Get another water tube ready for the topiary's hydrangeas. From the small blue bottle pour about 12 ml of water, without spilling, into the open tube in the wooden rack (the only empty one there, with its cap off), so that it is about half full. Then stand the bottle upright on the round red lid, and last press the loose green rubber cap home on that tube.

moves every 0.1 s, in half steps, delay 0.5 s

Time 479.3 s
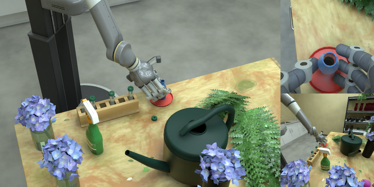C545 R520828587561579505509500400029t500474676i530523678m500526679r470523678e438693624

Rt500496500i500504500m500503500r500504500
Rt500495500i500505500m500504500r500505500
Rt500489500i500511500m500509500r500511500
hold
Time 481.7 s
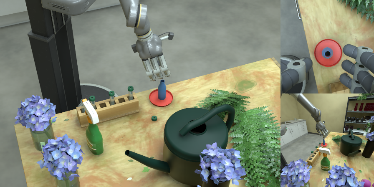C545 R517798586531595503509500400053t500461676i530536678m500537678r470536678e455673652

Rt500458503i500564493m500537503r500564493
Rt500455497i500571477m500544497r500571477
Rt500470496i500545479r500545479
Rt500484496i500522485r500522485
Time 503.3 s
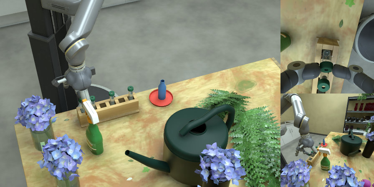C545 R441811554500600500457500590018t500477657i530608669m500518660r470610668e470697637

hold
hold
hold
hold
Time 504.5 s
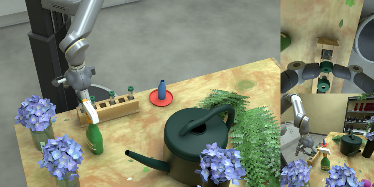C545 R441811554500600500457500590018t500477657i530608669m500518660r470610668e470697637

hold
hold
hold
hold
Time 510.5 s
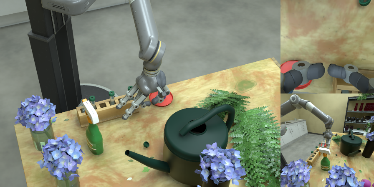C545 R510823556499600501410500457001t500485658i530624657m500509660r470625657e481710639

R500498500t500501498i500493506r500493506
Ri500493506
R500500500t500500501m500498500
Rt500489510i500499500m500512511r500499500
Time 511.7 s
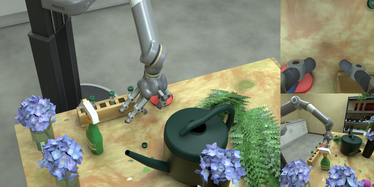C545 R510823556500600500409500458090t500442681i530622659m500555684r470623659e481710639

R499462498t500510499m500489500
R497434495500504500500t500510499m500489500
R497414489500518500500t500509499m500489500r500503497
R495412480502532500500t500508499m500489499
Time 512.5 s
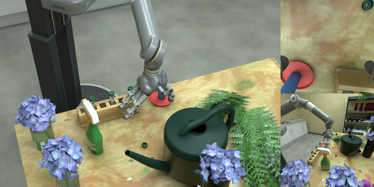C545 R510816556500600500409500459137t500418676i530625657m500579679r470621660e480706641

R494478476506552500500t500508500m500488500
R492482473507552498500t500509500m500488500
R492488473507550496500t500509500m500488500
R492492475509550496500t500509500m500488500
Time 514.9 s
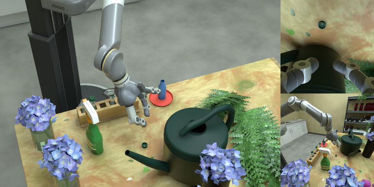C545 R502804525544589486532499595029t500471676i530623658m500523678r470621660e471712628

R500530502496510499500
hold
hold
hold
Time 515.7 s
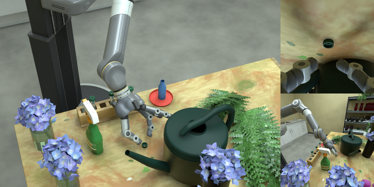C545 R501826522542580457572500570033t500471676i530625657m500527678r470625657e480717634

R500540500503500497500
R500534500
R500524500
R500514502
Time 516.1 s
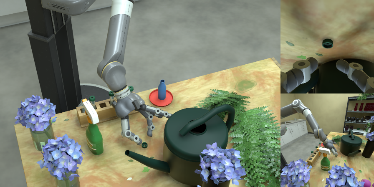C545 R502828522543580458572498570033t500471676i530625657m500527678r470625657e480719633

R501512502
Rt500498501
hold
Rt500497501
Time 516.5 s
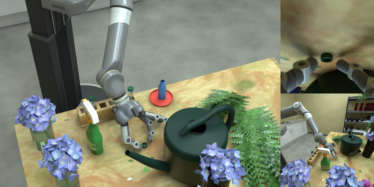C545 R502835522545580459572495569033t500471676i530625657m500527678r470625657e479723630

R501504502504498501500
R501496502503498503500
R500496502501500504500
R499498504t500498501
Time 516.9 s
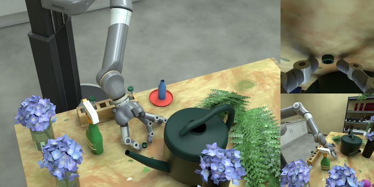C545 R501835521544579458572497569032t500472675i530625657m500527678r470625657e479723630

R500500502500500502500t500500501
R500504500t500501500
hold
hold
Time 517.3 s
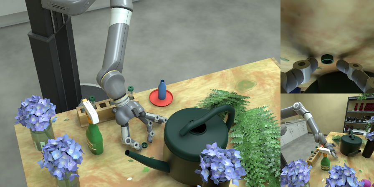C545 R502835522543580459571497570034t500470676i530625657m500527678r470625657e480723631

R500504502500500506500t500505500m500495500e514510510
R501504502501500511500t500506500e525518516
R503502503502500507500t500506500m500495500
R502502500t500506500m500496500
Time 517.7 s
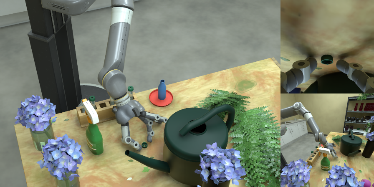C545 R501835522542581459571499570034t500470676i530625657m500527678r470625657e480723631

Rt500506498i500498502m500491497r500498502
Rt500512495i500493506m500481493r500493506
R501498502t500508497m500488496
R501494502500498500500t500504499i500492506m500496499r500492506
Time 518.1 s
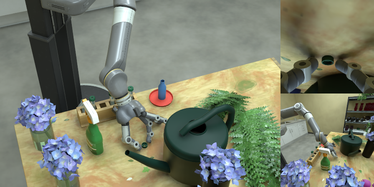C545 R501835522539583459571502570028t500472676i530625657m500524678r470625657e483724633

R500492500502496500500i500493505m500499500r500493505
R499490498t500501500i500492505m500499500r500492505
R499492498500498498500t500500501i500493505m500502501r500493505
R500496500t500497502i500512491m500507503r500512491
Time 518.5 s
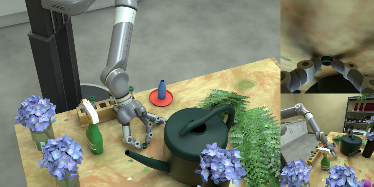C545 R501835522538583459571502570014t500478675i530621660m500516677r470621661e483725633

Ri500513490m500507502r500513490
Ri500511491r500511491
Rt500498500
Rt500489504i500502498m500511504r500505496
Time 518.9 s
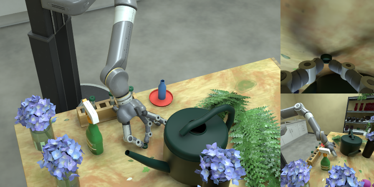C545 R501834522538583461570501571008t500482674i530613666m500513676r470613666e482724633

Rt500469508m500533507
Rt500443504m500556503r500503497
Rt500443497m500557496
Rt500455492m500540493
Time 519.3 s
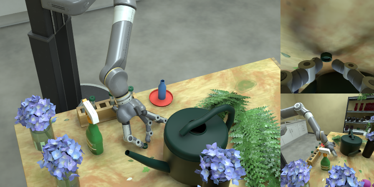C545 R502833522539583461570501572016t500479676i530622659m500519678r470621660e482724633

Rt500476493
Rt500488496
hold
Rt500502499m500496500
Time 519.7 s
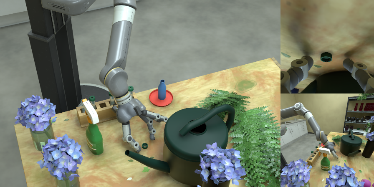C545 R501833522539583461570501572098t500441684i530624657m500562685r470624657e482724633

R500498500501496502500t500511500m500488500
R502496499501490502500
R503494495503484503500t500510499m500490499
R505494495503482503500t500508499m500490499
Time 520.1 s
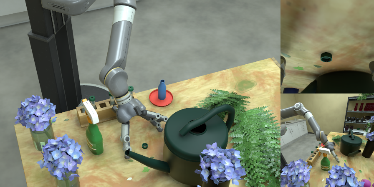C545 R501833522539583461570501572152t500410677i530624657m500590678r470624657e482724633

R505494495505482503500t500507499m500489499
R503494495505482503500t500506500m500488500
R503494495505482505500t500507500m500487500
R503496497506482508500t500508500m500487501
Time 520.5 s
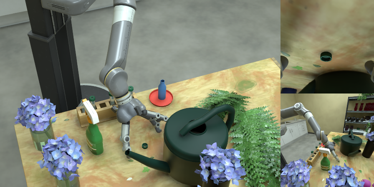C545 R502833522540584463567501574139t500417677i530624657m500580679r470625657e481724632

R502496499506482508500t500508499m500487500
R500496498506484510500t500509500m500488500
R500496498508486510500t500509500m500488494
R502498499508486510500t500509500m500488488
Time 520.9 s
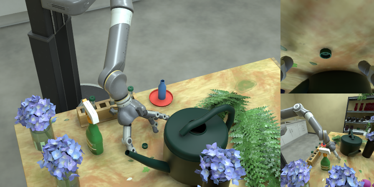C545 R503831521542586472556500583117t500426676i530624657m500566678r470625657e478726628

R502500499505484512500t500510500m500487484
R500500498505484512500t500510500m500489488
R502498499505486512500t500510499m500490494
R500500498505486512500t500511492m500498498
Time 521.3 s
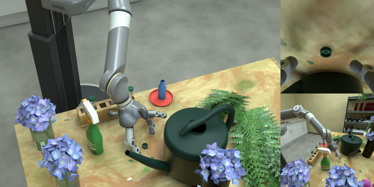C545 R503830521539591482543499590090t500436676i530624657m500549678r470625657e474732624

R503502497505486512500t500512487m500497499
R501502496505488512500t500512484
R500502498503490511500t500512488m500498500
R500502500502492507500t500509494
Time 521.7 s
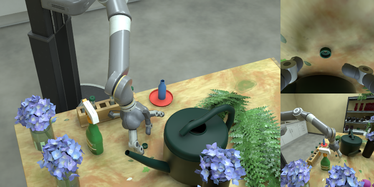C545 R503830520532594491532498595062t500446676i530624657m500532661r470625657e471738620

R502500500501496502500t500503501m500497499
R500500500t500500504i500496504m500489496r500495504
Rt500498500i500501500m500500501r500501500
Rt500504498m500501501r500501499
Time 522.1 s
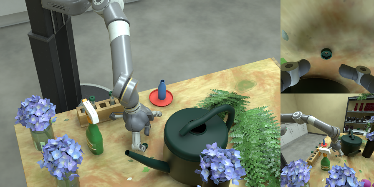C545 R503831520524597497524497597045t500461664i530624657m500529660r470625657e466744617

R502502500t500503498m500505502
R501510502e511506505
R500518502m500502500e509510506
R501526502
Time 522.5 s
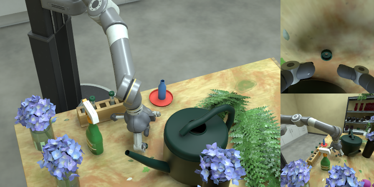C545 R503831520521598499520497598034t500467659i530624657m500524659r470624658e463748615

R498530500
R498528500e499530504
R500522500e501528504
R504516501e497518503
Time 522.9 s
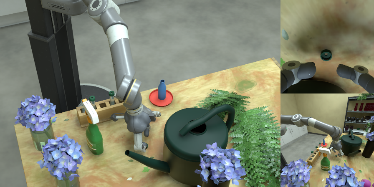C545 R504833520521598499520497598034t500470658i530623658m500526660r470624657e464750616

R498510500
hold
hold
R500502500
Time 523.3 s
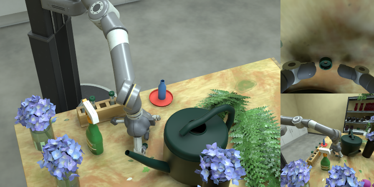C545 R503838520521598499520497598034t500470658i530623658m500527660r470624657e463755615

hold
Rt500504501m500496500
R500504498t500505500m500495500
Rm500495500e494516500
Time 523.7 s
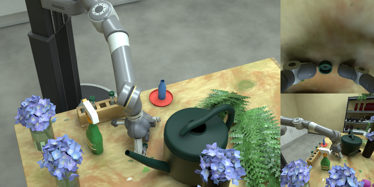C545 R504840520521598499520497598034t500470657i530623658m500527660r470624657e463756615

R500506500500500500500m500495500
Rt500502501m500495500
Rt500497501m500500501
R500504500t500499500i500499500m500498499r500498502
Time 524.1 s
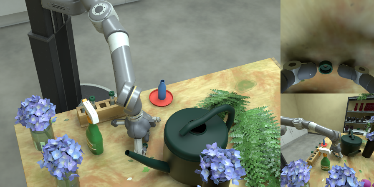C545 R504840520521598498520497598030t500472658i530623658m500525660r470624657e462757615

R500498500i500497503r500494505
R500490500t500502500i500495504m500497499r500493506
R500482500500500502500i500495504r500492506
R500478502499498504500i500496503r500492506
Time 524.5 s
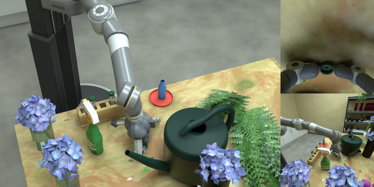C545 R503840520521598498520497598023t500475657i530624658m500521660r470624657e462758615

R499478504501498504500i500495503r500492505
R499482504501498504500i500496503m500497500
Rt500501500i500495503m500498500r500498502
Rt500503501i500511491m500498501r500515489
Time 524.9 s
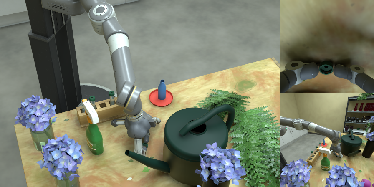C545 R504839520521598499520497598023t500474657i530620661m500520660r470620661e462758615

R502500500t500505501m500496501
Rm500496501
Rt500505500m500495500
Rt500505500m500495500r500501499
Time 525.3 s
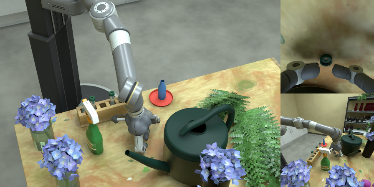C545 R503835521518598499519498598018t500476657i530614666m500517659r470610668e464755616

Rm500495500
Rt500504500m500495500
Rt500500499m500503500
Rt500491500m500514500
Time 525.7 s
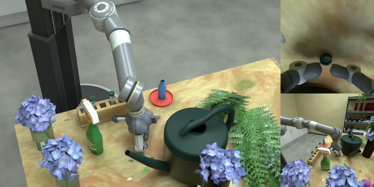C545 R503835521518598499519498598010t500480658i530624657m500513660r470624657e463755615

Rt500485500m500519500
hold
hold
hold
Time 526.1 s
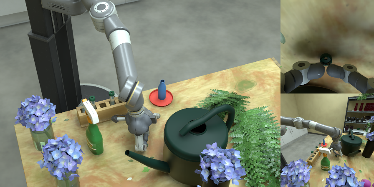C545 R503835521518598499519498598000t500485658i530624657m500508660r470625657e463755615

Rt500499500
hold
hold
R500504500499500498500
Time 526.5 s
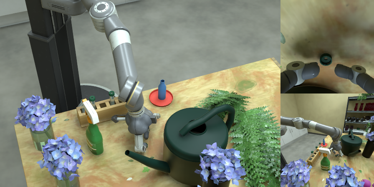C545 R503835521518598499519498598030t500472658i530624657m500526660r470625657e463755615

R498508500498500493500
R500514500
R498520500
R498520500
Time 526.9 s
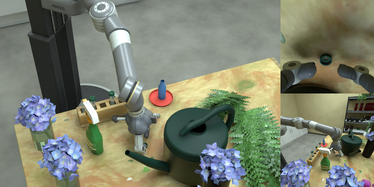C545 R503835521518598499519498598034t500470658i530624657m500527660r470625657e463755615

R500516500
R502512500
R500508500
hold
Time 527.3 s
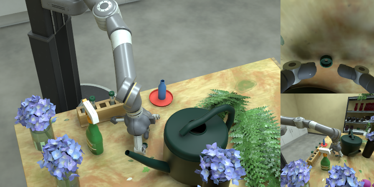C545 R503837521521598498519498598034t500470658i530625657m500527660r470625657e466756617

R500506500
hold
Rt500499501
Rt500501501m500499500
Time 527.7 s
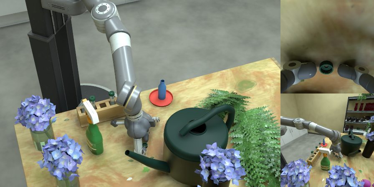C545 R503840520521598498519498598033t500471657i530625657m500527660r470625657e464757616

Rt500505501m500495500
hold
Rm500495500
Rm500496500
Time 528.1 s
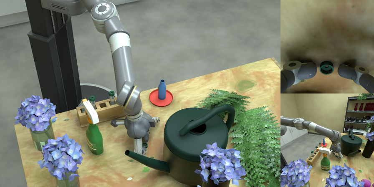C545 R503840520521598498519498598033t500471657i530625657m500527660r470625657e464757616

Rt500502500m500496500
Rt500502500m500496500
Rt500498500m500500501
Rt500499500i500497503m500498499r500497503
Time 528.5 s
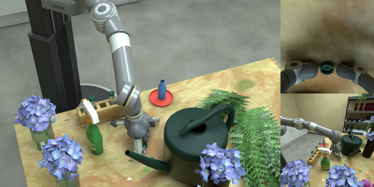C545 R503840520521598498519498598027t500474657i530625657m500524660r470625657e464758616

Ri500494506r500493506
Rt500501500i500493506m500497499r500493506
Ri500493506r500494505
Ri500493506r500494504
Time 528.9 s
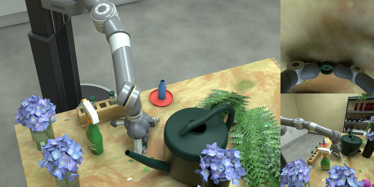C545 R503840520521598498519498598021t500476657i530625657m500520660r470625657e464758616

Rt500502500i500492506
Ri500493506r500496503
R500500498r500495504
R500494498i500492506r500495503
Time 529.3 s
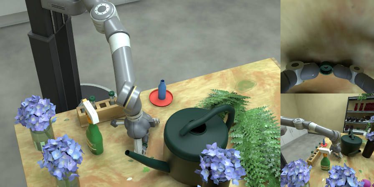C545 R503840521521598498519498598021t500475657i530623659m500519659r470619662e464758616

R500486498498498500500t500502500i500494505r500498501
R500480500500498502500
R500480500499498504500i500497502m500498500r500499500
R501480502500498506500i500499500r500499500
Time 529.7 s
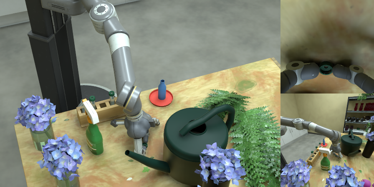C545 R503840521521598499519497598020t500475657i530621660m500519659r470613666e463758616

R501486502501498504500i500501499r500501500
Rt500502499i500498501m500497499
Ri500496503
hold
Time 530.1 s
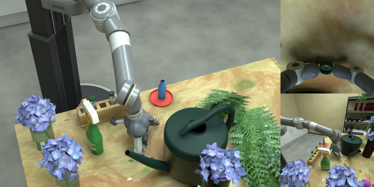C545 R503837521520598499518497598020t500476658i530616665m500519659r470610668e464756616

Rr500502499
R499482504501492504500
R498460510500484510500r500503498
R498440518499472514500i500501499r500504497
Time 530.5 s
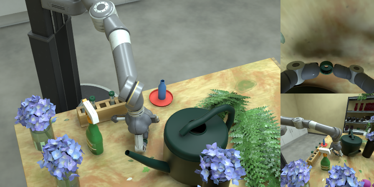C545 R503835521517598500517497599020t500476658i530613666m500519660r470611668e463755615

R503428530500462516500
R504428534498456516500
R505434536496454516500
R510442544497452514500e571466555
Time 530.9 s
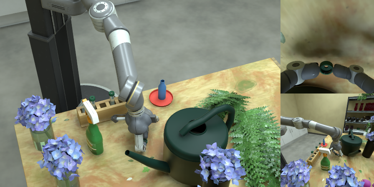C545 R503833521516599500515497599020t500476658i530610668m500519660r470613667e462755615

R515450547497450512500i500499501
R524460553495452511500t500503499i500498501
R535466564495452511500r500499500
R552472579495452511500i500498501m500496498
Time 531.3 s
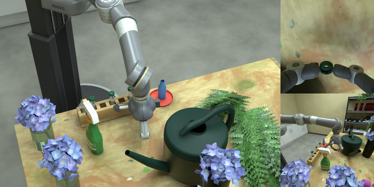C545 R502817527504600501483500599020t500476658i530611667m500519660r470616665e476743624

R565478588493456513500r500499500
R569488594488466516500i500499501r500495503
R572496598483476520500m500496499r500493504e567510630
R574504599477484525500e558534638
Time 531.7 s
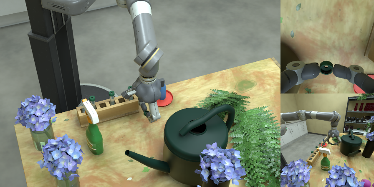C545 R506807538496600497449501586020t500476658i530610668m500519660r470616664e492735640

R574508599472488530500e548552638
R572508598468490531500e536574637
R572510598463494532500e521586629
R568514597461496532500e507590613
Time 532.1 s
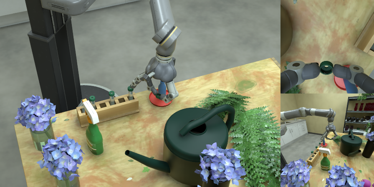C545 R520803557489598486425501567019t500476658i530609669m500519660r470612667e507732667

R564516590461496532500e493594593
R553518577460498529500
R542524562460500529500
R532538547462500530500
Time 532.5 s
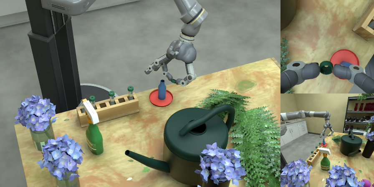C545 R536804579471588463420499560019t500476658i530608669m500519660r470608669e514747697

R524556535464500530500
R514580520471500524500e483568471
R502604507485500511500e490542467
R498602500e496518466
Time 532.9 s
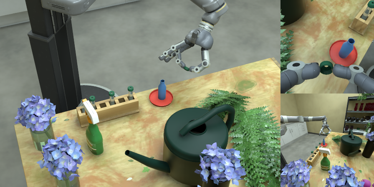C545 R548806597455564438419499558019t500476658i530608670m500519660r470608669e512767713

R498582500500500500500e498512468
R500554500e498508475
R500530500e500504485
R500514498t500502499i500501499m500497498r500502500e500498494
